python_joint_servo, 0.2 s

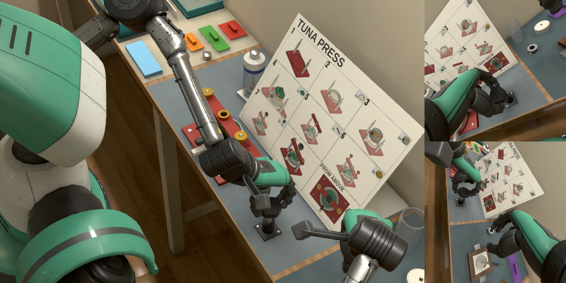R joints 53 78 -27 110 102 -76 -22, 464 -303 170, 0 -1 -100, 64 76 -1, 34, tips 15 22 124, 23 71 126, 6 71 125, -10 40 66, -21 39 60. L joints 129 1 -116 106 77 -69 111, 436 -103 89, 0 0 -100, -100 -5 0, 41, tips 15 -18 125, 24 -74 126, 6 -74 126, -10 -40 66, -22 -39 59. Torso joints 234. Base. Camera 19 -672 1041, 30 60 -74, 89 -46 -1
right.servo_j([0.918, 1.362, -0.480, 1.921, 1.775, -1.321, -0.389])
right.gripper.move(0.034)
right.move_thumb(0.015, 0.022, 0.124)
right.move_index(0.023, 0.071, 0.126)
right.move_middle(0.006, 0.071, 0.125)
right.move_ring(-0.010, 0.040, 0.066)
right.move_little(-0.021, 0.039, 0.060)
left.servo_j([2.256, 0.021, -2.018, 1.854, 1.341, -1.196, 1.940])
left.gripper.move(0.041)
left.move_thumb(0.015, -0.018, 0.125)
left.move_index(0.024, -0.074, 0.126)
left.move_middle(0.006, -0.074, 0.126)
left.move_ring(-0.010, -0.040, 0.066)
left.move_little(-0.022, -0.039, 0.059)
torso.move(0.234)
base.move(0.000, 0.000, 0.000)

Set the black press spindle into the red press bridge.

right.move_ring(-0.010, 0.041, 0.065)
right.move_little(-0.021, 0.039, 0.059)
left.gripper.move(0.025)
left.move_thumb(0.017, -0.040, 0.119)
left.move_index(0.023, -0.065, 0.124)
left.move_middle(0.006, -0.067, 0.123)
left.move_ring(-0.010, -0.040, 0.064)
left.move_little(-0.021, -0.039, 0.057)
